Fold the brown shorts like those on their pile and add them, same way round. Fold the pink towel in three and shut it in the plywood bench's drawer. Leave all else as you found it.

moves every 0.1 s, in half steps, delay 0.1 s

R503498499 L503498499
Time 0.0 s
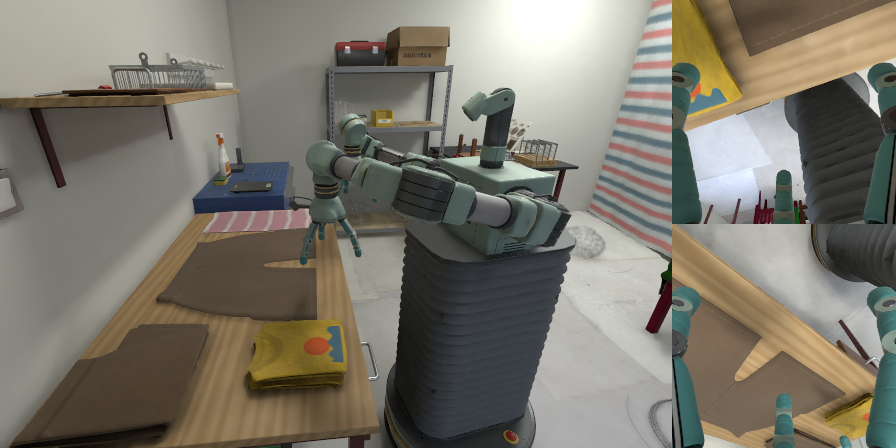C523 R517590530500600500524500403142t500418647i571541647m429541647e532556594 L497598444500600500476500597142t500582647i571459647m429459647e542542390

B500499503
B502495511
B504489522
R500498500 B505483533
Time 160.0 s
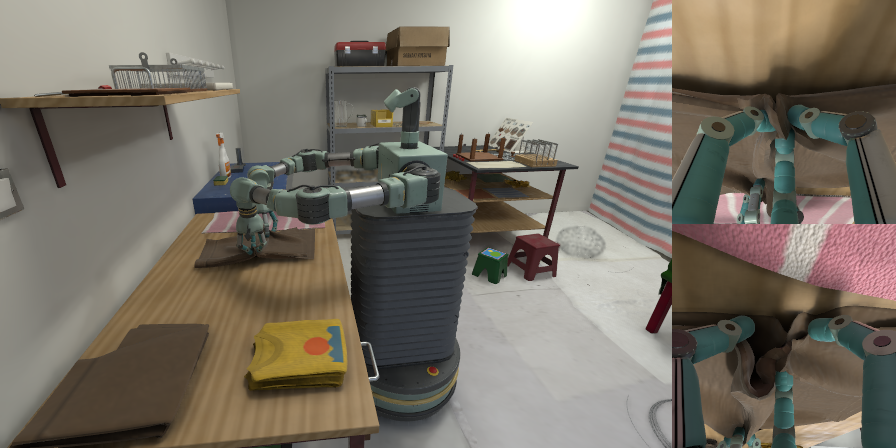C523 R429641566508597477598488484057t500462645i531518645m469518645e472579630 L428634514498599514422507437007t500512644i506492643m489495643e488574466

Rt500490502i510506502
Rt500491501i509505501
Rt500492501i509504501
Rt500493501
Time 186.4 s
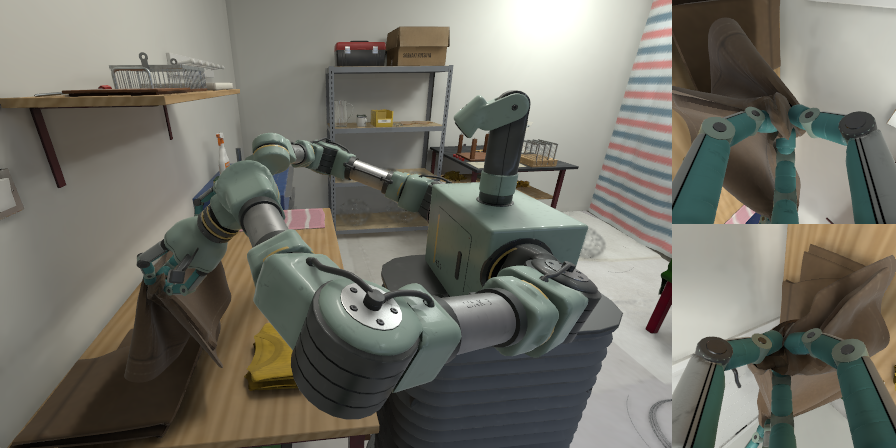C523 R424572422429567478570562464003t500490644i506505643m489503643e495547497 L427572368426566508442441444006t500513644i505492643m489496643e507549305

R471494482498496508500 L475494483503502508500
R469494482497496510500 L474494482502502510500
R466494482497496510500 L473496483502502510500
R466494482497496510500 L471494482502502510500
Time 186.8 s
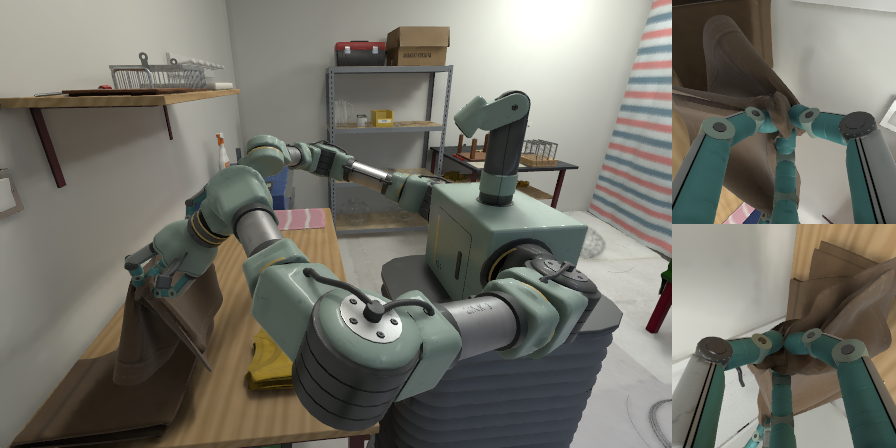C523 R419572419427564476568564465003t500490644i506505643m489503643e493549494 L422572366423563510443439444006t500513644i505492643m489496643e507551304

R464494483497496510500 L468494483502504510500
R460494481497496510500t500519488 L465494481502504513500
R458496480496496512500 L463496481502504513500
R454494480496496512500 L458496480503502515500
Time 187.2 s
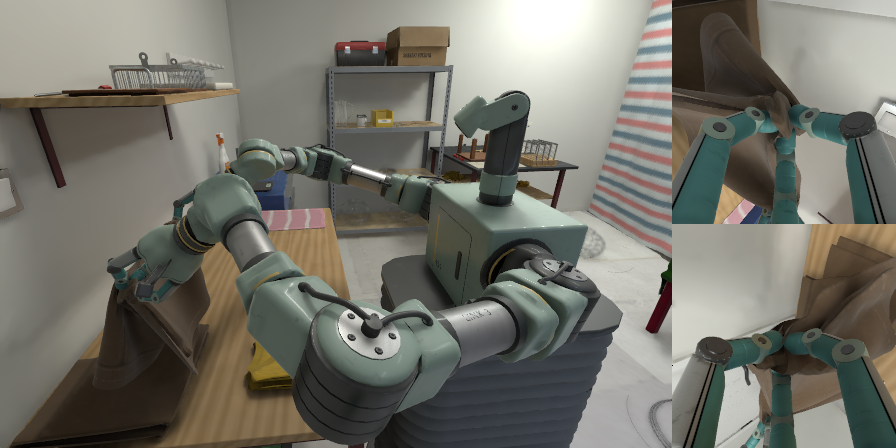C523 R413571416425560474566567465003t500490644i506505643m489503643e491552491 L417571363420559512445437445006t500513644i505492643m489496643e507554303

R453496482495496513500 L457496480503502515500
R450496483495494513500 L454496480503504515500
R448498482497494514500 L451496481503504515500
R446496483497494514500 L450498483503504515500
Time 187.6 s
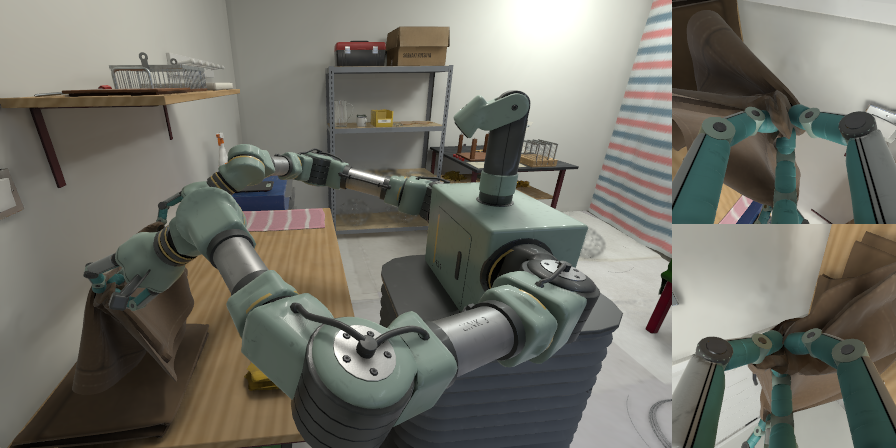C523 R405571413422555471562570466003t500490644i506505643m489503643e489555487 L409571360416552514449434444006t500513644i505492643m489496643e506559303

R446496483497494514500 L448498484503504515500
R445496485496494516500 L448498484502504517500
R444500486496496516500 L448498484502504517500
R444500486495496518500 L448500487501504519500
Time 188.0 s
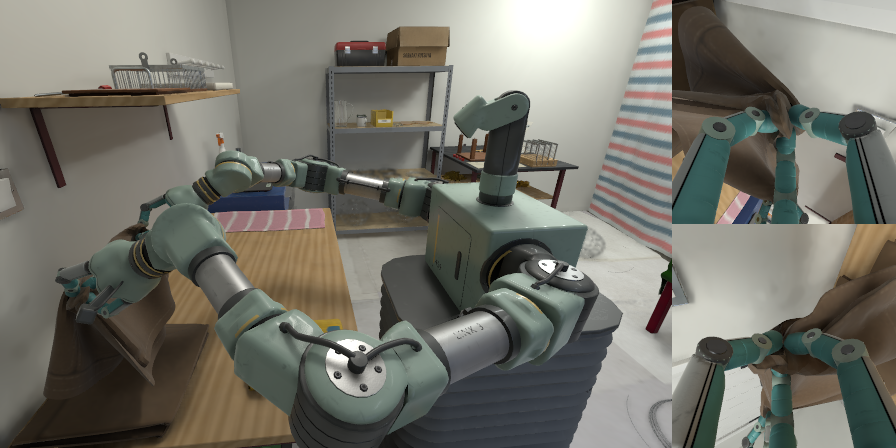C523 R396571410419549467558574467003t500490644i506505643m489503643e487559483 L401571358413546517453431444006t500513644i505492642m489496643e504563304

R445502489497496519500 L447500488501506521500
R446502492497496519500 L447502490501506521500
R447504493497498519500 L448502491499504520500
R449504494497498519500 L449504494499504520500
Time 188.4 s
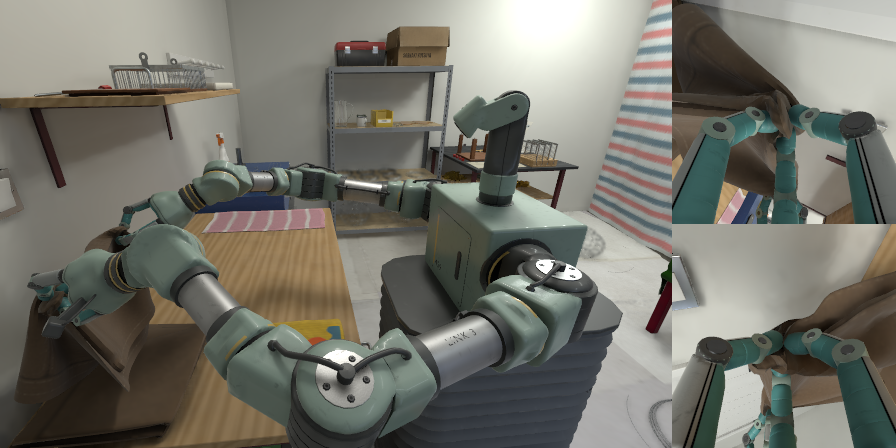C523 R386572408416540465552579466003t500490644i506505643m489503643e485564478 L392571356409537520459427445006t500513644i505493642m489496643e502568307

R451504495497498519500 L451504495500504518500
R454504498498498517500 L454506494500504518500
R456504497496498516500 L456506497501504516500
R460506499497498514500 L459506497501504516500
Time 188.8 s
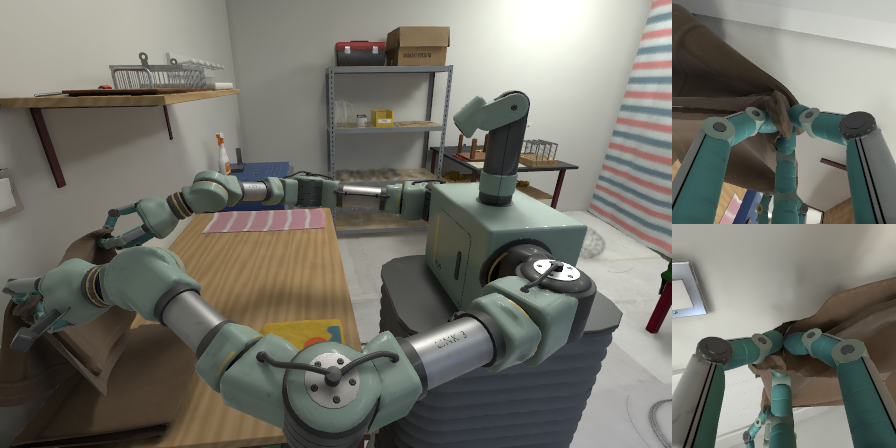C523 R378572408413532463545583466003t500490644i506505643m489503643e484568472 L383573355407528522464424446006t500513644i505493642m489496643e500572312

R462506498497498514500 L462504500501504516500
R465504502497498514500 L464504499499502515500
R466506500498498512500 L465506502500502513500
R468504501498498512500 L466504500500502513500
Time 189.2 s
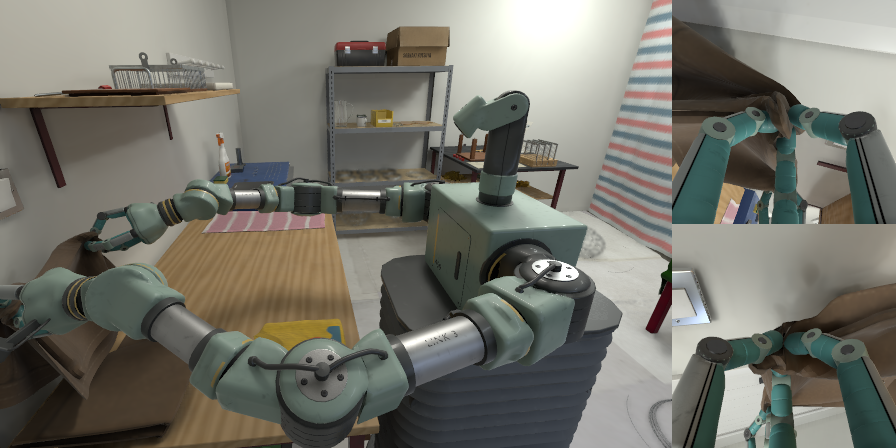C523 R371574407411525461539585465003t500490644i506505642m489503643e483571466 L376574355405521524469421447006t500513644i505493642m489496643e498575317

R472504501499498511500 L470504502501502512500
R482502504498500508500 L480500499500502509500
L493498501
hold
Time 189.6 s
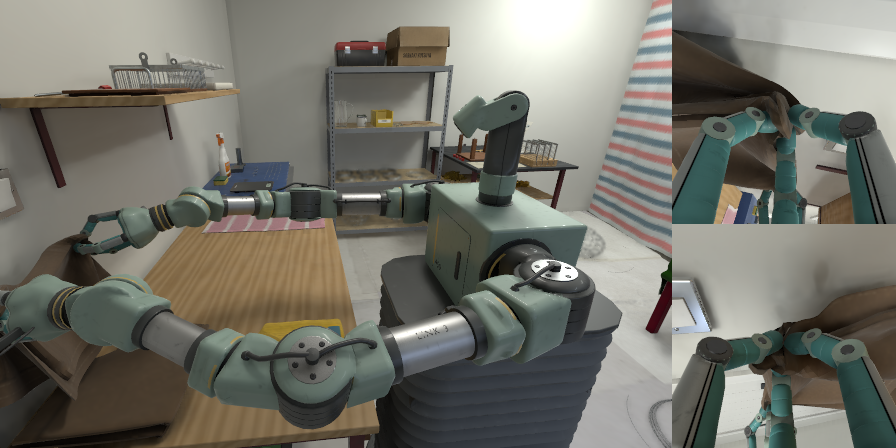C523 R366575407410521460535587465003t500490644i506505642m489503643e483571460 L371575354405516525472420447006t500513644i505493642m489496643e496575323

hold
hold
hold
hold
